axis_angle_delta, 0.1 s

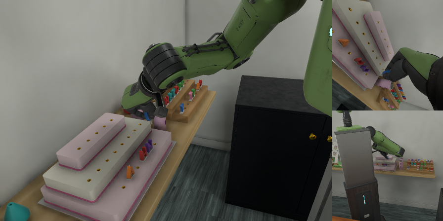R 262 -407 156, -37 -45 -82, 84 -54 -8, 0, tips 15 37 125, 16 58 126, 7 44 65, -10 42 57. Base. Camera 348 154 478, -21 -85 -48, -96 27 -4

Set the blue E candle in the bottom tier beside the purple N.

position: 0.0 0.0 -0.4; rotation: 0.98 -0.17 -0.06 0.1; thumb: 0.1 0.8 -0.2; index: 0.1 -0.8 -0.2; middle: 0.0 0.0 0.0; ring: 0.0 -0.1 0.1
